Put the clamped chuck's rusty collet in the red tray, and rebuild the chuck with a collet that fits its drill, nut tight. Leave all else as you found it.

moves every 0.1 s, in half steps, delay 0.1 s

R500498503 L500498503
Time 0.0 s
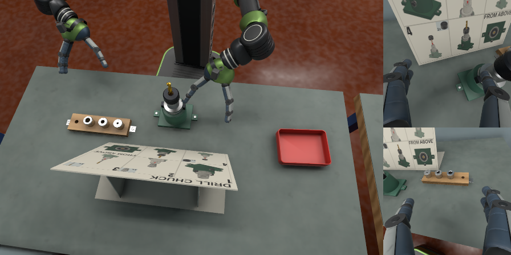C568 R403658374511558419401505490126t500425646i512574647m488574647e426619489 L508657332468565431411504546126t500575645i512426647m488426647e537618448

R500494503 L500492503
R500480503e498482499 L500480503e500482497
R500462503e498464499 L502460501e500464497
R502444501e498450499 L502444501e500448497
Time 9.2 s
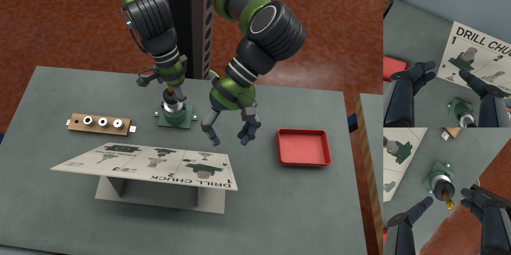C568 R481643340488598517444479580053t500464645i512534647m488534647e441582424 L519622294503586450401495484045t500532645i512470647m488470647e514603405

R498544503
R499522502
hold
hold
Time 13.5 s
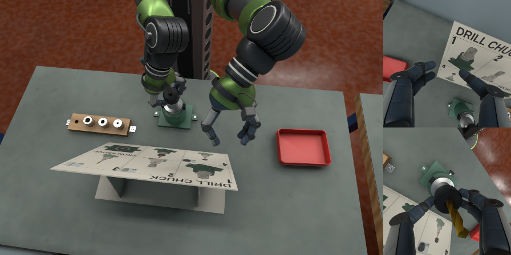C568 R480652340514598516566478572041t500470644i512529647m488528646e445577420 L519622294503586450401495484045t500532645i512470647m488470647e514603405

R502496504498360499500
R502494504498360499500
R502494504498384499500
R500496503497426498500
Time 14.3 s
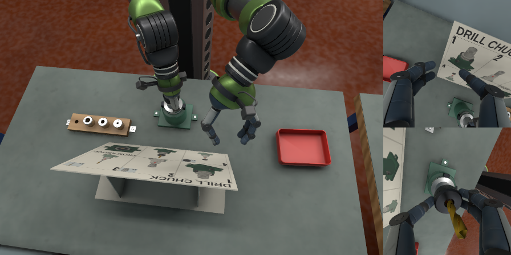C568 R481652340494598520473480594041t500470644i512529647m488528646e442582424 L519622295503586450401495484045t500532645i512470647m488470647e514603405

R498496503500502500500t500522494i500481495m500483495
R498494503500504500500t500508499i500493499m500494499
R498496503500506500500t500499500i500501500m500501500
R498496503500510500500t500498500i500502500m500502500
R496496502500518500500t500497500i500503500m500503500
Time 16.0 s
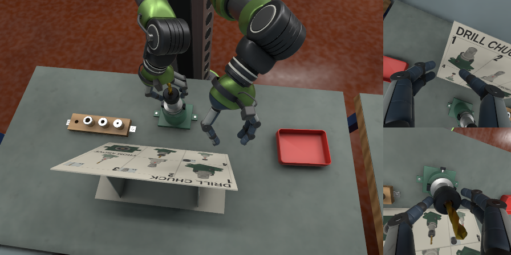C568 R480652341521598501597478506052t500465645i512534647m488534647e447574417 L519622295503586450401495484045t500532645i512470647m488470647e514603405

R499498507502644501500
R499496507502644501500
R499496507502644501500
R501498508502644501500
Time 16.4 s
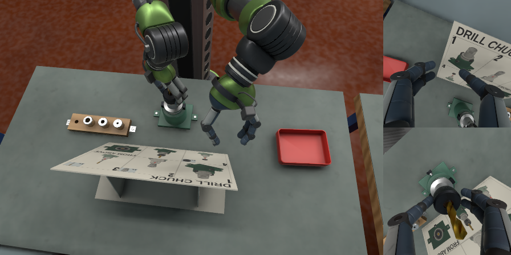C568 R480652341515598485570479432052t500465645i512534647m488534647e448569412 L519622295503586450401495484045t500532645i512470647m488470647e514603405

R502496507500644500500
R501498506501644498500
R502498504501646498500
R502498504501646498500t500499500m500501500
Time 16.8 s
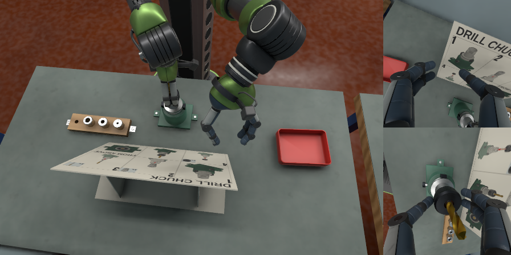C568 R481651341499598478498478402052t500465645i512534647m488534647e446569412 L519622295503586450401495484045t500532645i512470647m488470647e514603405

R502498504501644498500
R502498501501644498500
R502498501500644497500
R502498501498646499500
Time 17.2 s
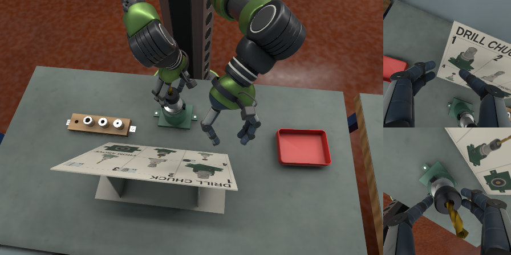C568 R481652341484598486426479436053t500464645i512534647m488534647e443574415 L519622295503586450401495484045t500532645i512470647m488470647e514603405

R500498500498644499500
R500498500498644499500
R500498500498644499500
R499498502498644499500
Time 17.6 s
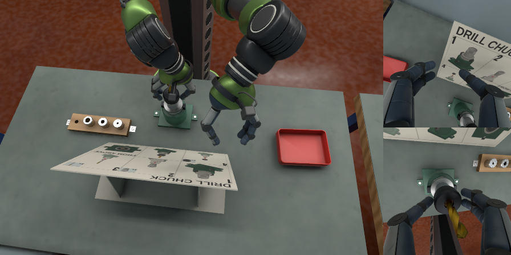C568 R481651340479598503403478511053t500464645i512534647m488535647e441579420 L519622295503586450401495484045t500532645i512470647m488470647e514603405

R500498500498636499500
R500498500498598499500
R502498501498554499500
hold
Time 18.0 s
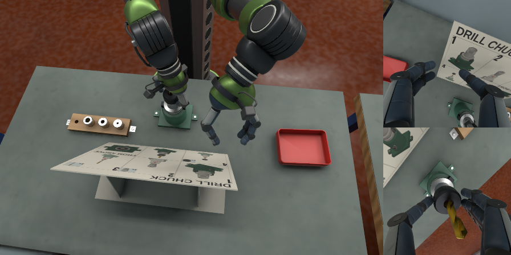C568 R480651340486598517437479575053t500464645i512534647m488535647e441581423 L519622295503586450401495484045t500532645i512470647m488470647e514603405

R500498503
hold
hold
Rt500505500i500495500m500495500
hold
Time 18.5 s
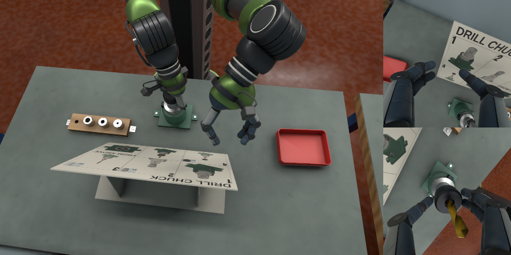C568 R481651340488598517444479580053t500464645i512534647m488535647e441582423 L519622295503586450401495484045t500532645i512470647m488470647e514603405

Rt500505500i500495500m500495500
hold
Rt500512497i500490498m500491498
Rt500521494i500484496m500485496
R499498504500476500500t500521493i500483495m500484496
R501498506500434500500t500520494
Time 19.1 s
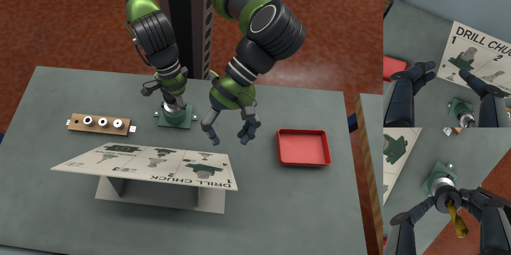C568 R481651340488598517444479580043t500470645i512530647m488530646e441582423 L519622295503586450401495484045t500532645i512470647m488470647e514603405

R501496508500396500500t500517495i500485496m500486497
R501496508500372500500t500515496i500486497m500488497
R501496508500364500500t500514497i500488498m500489498
R499496507501362498500i500488497m500490498
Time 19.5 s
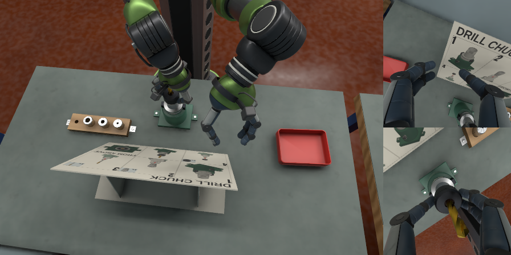C568 R481652341481598510414479546042t500470645i512529647m488529646e441581422 L519622295503586450401495484045t500532645i512470647m488470647e514603405

R499498507501360498500t500514497
R498498509501360498500i500489497
R497498508501360498500t500513497m500491498
R497496508501362498500
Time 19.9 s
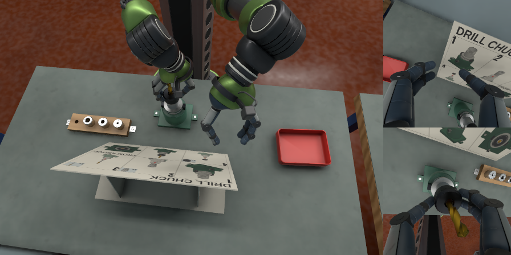C568 R481651341480598493407479471042t500470645i512529647m488529646e442577418 L519622295503586450401495484045t500532645i512470647m488470647e514603405

R496498505502362501500
R496496505502362501500
R496496505502360501500
R495496503502360501500
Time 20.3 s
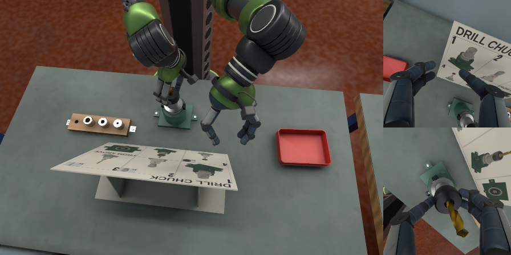C568 R480651341491598481455479413042t500469645i512529647m488529646e444572414 L519622295503586450401495484045t500532645i512470647m488470647e514603405

R495496503500360500500
R496496502499362502500
R496496502499362502500
R497496500499362502500
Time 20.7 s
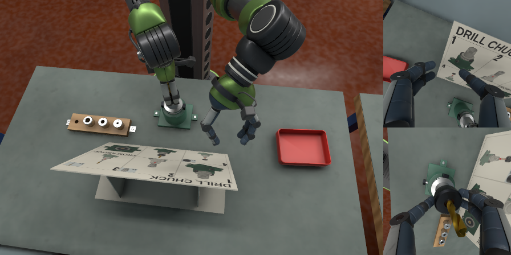C568 R480651341508598480530479407042t500469645i512529647m488529646e446569412 L519622295503586450401495484045t500532645i512470647m488470647e514603405

R497496500499360502500
R497498500499360502500
R500498500498360503500
R500496500498360503500
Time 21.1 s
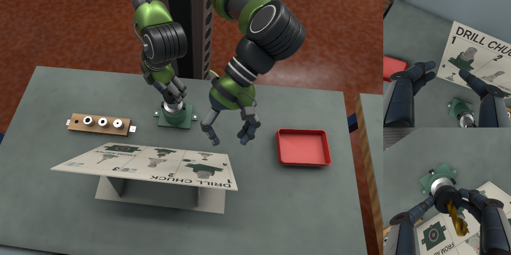C568 R480651341520598492587478456042t500469645i512529647m488529646e447570413 L519622295503586450401495484045t500532645i512470647m488470647e514603405

R500496500497360500500
R500498500497360500500
R503498500497360500500
R503498500497360500500
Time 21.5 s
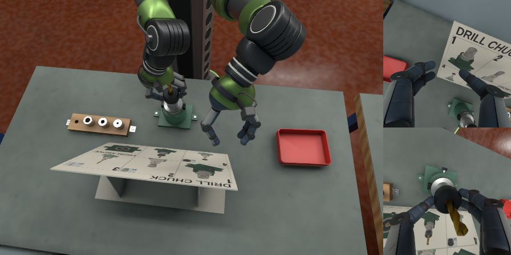C568 R480651341520598508592478532043t500469645i512529647m488529646e446575418 L519622294503586450401495484045t500532645i512470647m488470647e514603405

R504498501498360499500
R503498502498360499500
R503498502497360498500
R505498504497362498500
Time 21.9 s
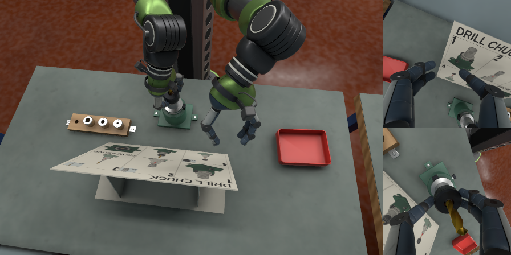C568 R480651340508598520542478588043t500469645i512529647m488529646e444579421 L519622295503586450401495484045t500532645i512470647m488470647e514603405

R503498502497386498500
R503498502497428498500
hold
R500498503t500515497m500490498
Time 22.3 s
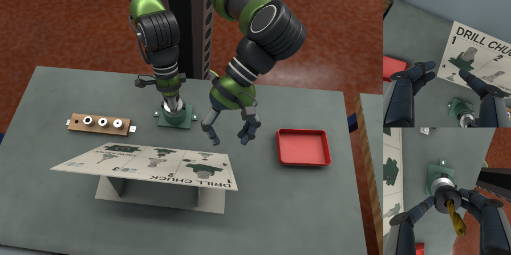C568 R480651340494598520478479595043t500469645i512529647m488529646e442582423 L519622295503586450401495484045t500532645i512470647m488470647e514603405

hold
hold
R500498503500502500500t500510498i500492498m500493498
R499498504500508500500t500503499i500497499m500497499
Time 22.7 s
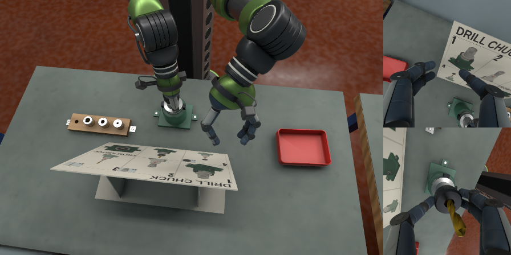C568 R481651340494598520473480594042t500470645i512529646m488529646e442582424 L519622295503586450401495484045t500532645i512470647m488470647e514603405

R499498504500518500500t500499500i500501500m500501500
R498498503500534500500t500497500i500502500m500502500
R496498505502570501500t500497500i500503500m500503500
R495498503502604501500t500497500i500503500m500503500
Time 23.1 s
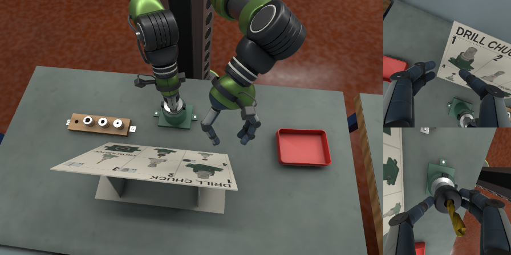C568 R480651340497598520486480597047t500467645i512531647m488531646e442582424 L519622295503586450401495484045t500532645i512470647m488470647e514603405

R495498503500630500500
R495496503499640502500t500499500
R495496503499644502500
R496498505499646502500
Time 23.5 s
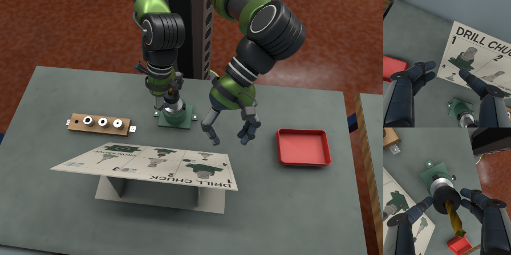C568 R480651341512598518553478582052t500464645i512533646m488533646e444580422 L519622295503586450401495484045t500532645i512470647m488470647e514603405

R496498505499646502500i500501500m500501500
R498498506499646502500t500501500
R496496505499644502500
R498496506502644501500m500501500
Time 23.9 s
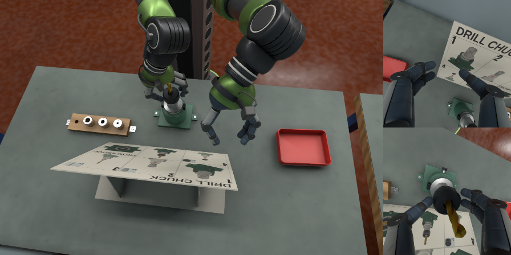C568 R480651341521598503596479516052t500464645i512534646m488534646e446575418 L519622295503586450401495484045t500532645i512470647m488470647e514603405

R498496506502644501500
R499496507502644501500
R498498509502644501500
R499498507502644501500
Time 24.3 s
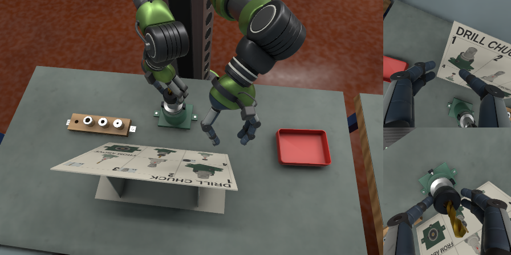C568 R480651341517598487577479440052t500465645i512534646m488534646e448570413 L519622295503586450401495484045t500532645i512470647m488470647e514603405

R501498508500644500500
R502496507500644500500
R501496506501646498500t500499500
R502498504501646498500
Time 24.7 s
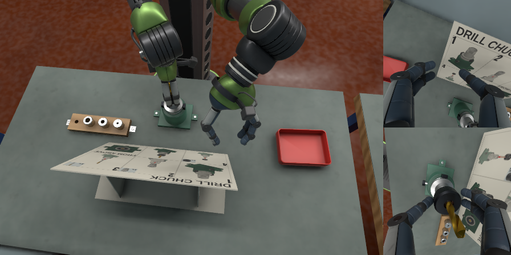C568 R481651341501598478508478403052t500465645i512534646m488534646e446569412 L519622295503586450401495484045t500532645i512470647m488470647e514603405

R502498504501646498500
R503498502501644498500
R502498501501644498500
R502498501501644498500
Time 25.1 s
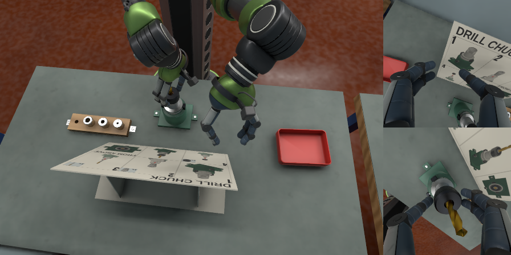C568 R481651341485598485433479429053t500464645i512534646m488534646e444573414 L519622295503586450401495484045t500532645i512470647m488470647e514603405

R502498501498644499500
R500498500498644499500
R499498502498644499500
R500498500498644499500
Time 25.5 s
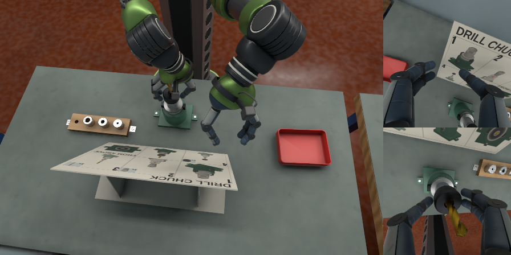C568 R481651341478598501402478501053t500464645i512534646m488534646e441578419 L519622295503586450401495484045t500532645i512470647m488470647e514603405

R499498502498644499500
R500498500498638499500
R500498500497598498500
R503498500497554498500
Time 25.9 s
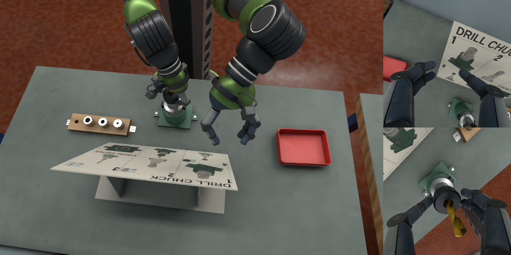C568 R480651341485598516433478571053t500464645i512534646m488534646e441581422 L519622295503586450401495484045t500532645i512470647m488470647e514603405

hold
hold
hold
hold
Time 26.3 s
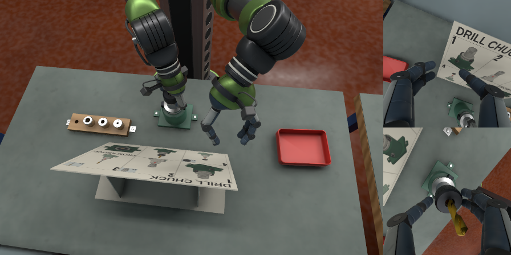C568 R481651340489598517444480581053t500464645i512534646m488534646e441582423 L519622295503586450401495484045t500532645i512470647m488470647e514603405

Rt500504500i500495500m500495500
hold
Rt500504500
Rt500500501i500499500m500500501
Rt500507499i500494499m500494499
Rt500518495i500486497m500486497
Rt500527491i500479494m500479494
Rt500522493i500481495m500482495
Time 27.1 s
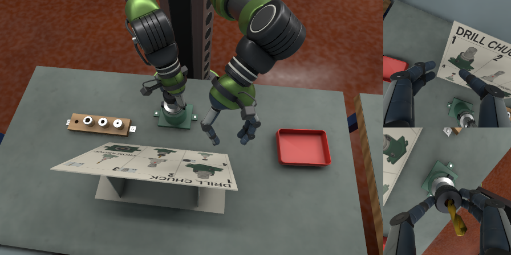C568 R481651340489598517444480580042t500470645i512530646m488529646e441582423 L519622295503586450401495484045t500532645i512470647m488470647e514603405

R499498504500476500500t500520494
R499498507502434501500t500517495i500483496m500484496
R499498507500396503500t500515496i500485497m500486497
R501498508500372500500t500514497i500486497m500487497
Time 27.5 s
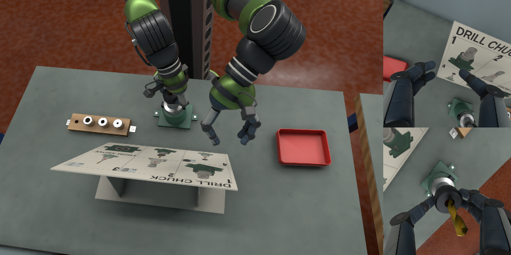C568 R481651340485598515429479568042t500470644i512529646m488529646e441582423 L519622295503586450401495484045t500532645i512470647m488470647e514603405

R501498508500364500500t500514497i500488497m500489497
R499498507501360498500
R499498507501360498500t500514497m500490498
R499498507501362498500t500513497
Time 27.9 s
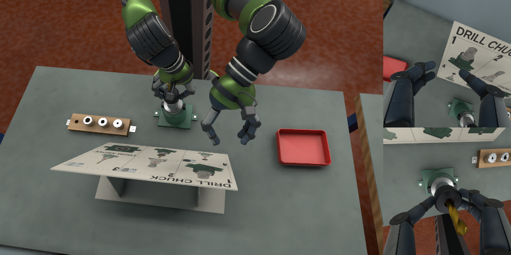C568 R481651341478598500402478500042t500470645i512529646m488529646e441580420 L519622295503586450401495484045t500532645i512470647m488470647e514603405

R498498506501362498500
R498498506500362500500
R498498506502360501500
R496496505502360501500
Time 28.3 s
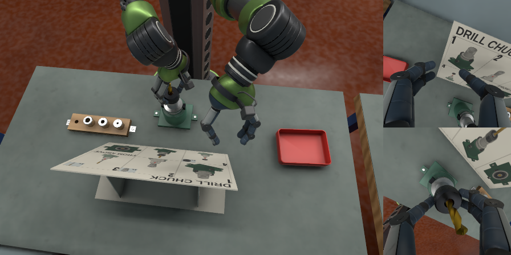C568 R481651341486598484432479430042t500470645i512529646m488529646e442575416 L519622295503586450401495484045t500532645i512470647m488470647e514603405

R496498505502360501500
R496498505500362500500
R495496503500362500500
R496496502499362502500
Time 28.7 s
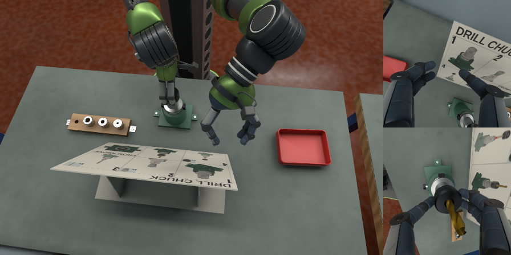C568 R480651341501598479502479402042t500469645i512529646m488529646e445570412 L519622295503586450401495484045t500532645i512470647m488470647e514603405

R496498502499360502500
R497498500498360503500
R497498500498360503500
R499498502498360503500
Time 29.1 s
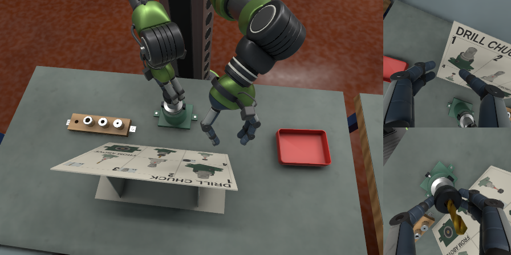C568 R480651341516598486571478433042t500469645i512529646m488529647e447569412 L519622295503586450401495484045t500532645i512470647m488470647e514603405

R500498500499360502500
R500498500499360502500
R500498500497360500500
R502498501497360500500
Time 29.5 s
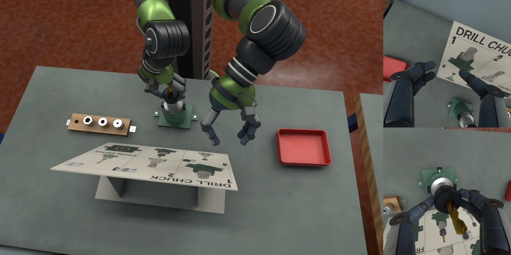C568 R480651341521598502598478503042t500469645i512529646m488529647e447572415 L519622294503586450401495484045t500532645i512470647m488470647e514603405

R502498501497360500500
R503498500497360500500
R503498502496360499500
R503498502497360498500
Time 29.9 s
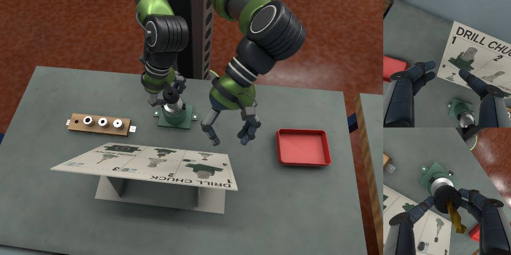C568 R480651340514598517566478572042t500469645i512529646m488528647e445577420 L519622295503586450401495484045t500532645i512470647m488470647e514603405

R503498502497360498500
R503498502498362499500
R503498502498386499500
R502498501497428498500
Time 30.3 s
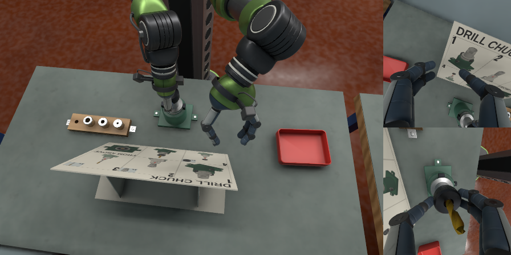C568 R480651340498598522495478597042t500468645i512528646m488528647e443581423 L519622295503586450401495484045t500532645i512470647m488470647e514603405

R500498503497466498500
hold
hold
hold
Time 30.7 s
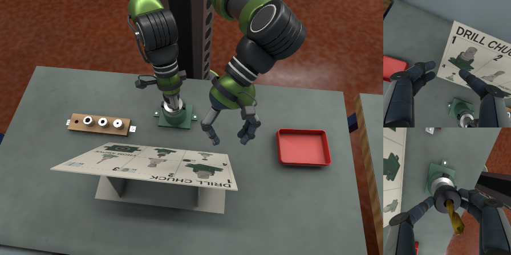C568 R480651340494598519473480594042t500469645i512529646m488528647e442582424 L519622295503586450401495484045t500532645i512470647m488470647e514603405

R499498502500504500500t500511498i500492498m500493498
R499498502500508500500t500504500i500497500m500497500
R499498502500520500500t500499500i500501500m500501500
R498498503500534500500t500497500i500502500m500502500
R498498503502570501500t500496500i500503500m500503500
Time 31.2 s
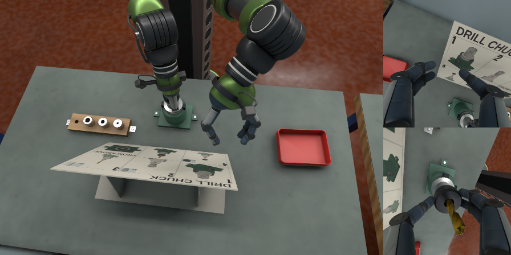C568 R480651340495598520477480595044t500468645i512530647m488529647e442582424 L519622295503586450401495484045t500532645i512470647m488470647e514603405

R496498505503604500500
R495498503500630500500t500498500
R495498503499640502500
R495498503499644502500
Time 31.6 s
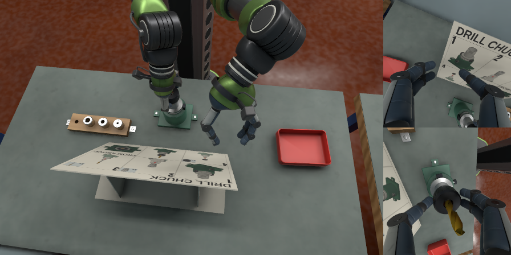C568 R480651341506598521525478594050t500464645i512532647m488532647e443581423 L519622295503586450401495484045t500532645i512470647m488470647e514603405

R496498505499644502500i500502500m500503500
R496496505499646502500t500501500
R498498506499646502500
R498496506499644502500
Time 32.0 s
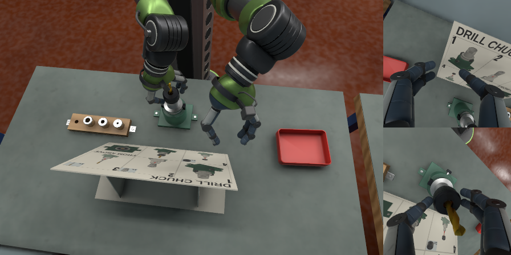C568 R480651341519598510587478545052t500464645i512533647m488534647e446577419 L519622295503586450401495484045t500532645i512470647m488470647e514603405

R498498506502644501500
R498496506502644501500t500500501
R498498509502644501500
R498498509502644501500
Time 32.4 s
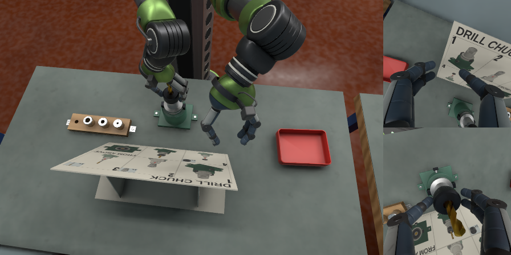C568 R480651341520598492592478466053t500464645i512534647m488535647e447572415 L519622295503586450401495484045t500532645i512470647m488470647e514603405

R499496507502644501500
R501496506500644500500
R501498506501644498500
R501498506501646498500
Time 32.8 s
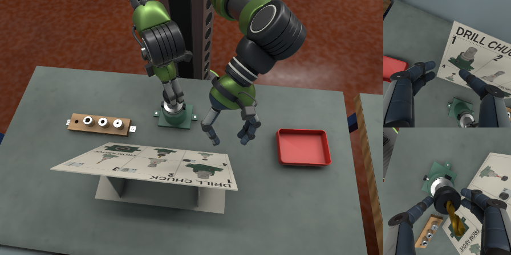C568 R481651341508598480537479410053t500464646i512534647m488535647e447569412 L519622295503586450401495484045t500532645i512470647m488470647e514603405

R502498504501646498500
R502498504501646498500
R503498502501644498500
R502498504501644498500
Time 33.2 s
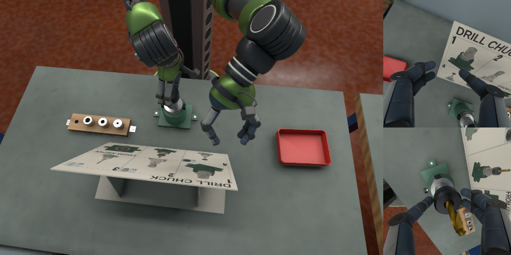C568 R481651341491598480458478412053t500464646i512534647m488535647e444572413 L519622295503586450401495484045t500532645i512470647m488470647e514603405

R502498501501644498500
R502498501498644499500
R500498500498644499500
R500498500498644499500
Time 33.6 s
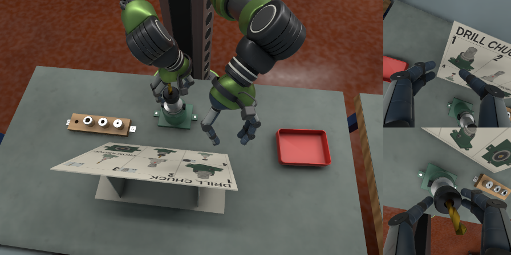C568 R481651341479598494407478471053t500464646i512534647m488535647e442577417 L519622295503586450401495484045t500532645i512470647m488470647e514603405

R500498500498646499500
R500498500498644499500
R500498500498636499500
R500498500497598498500
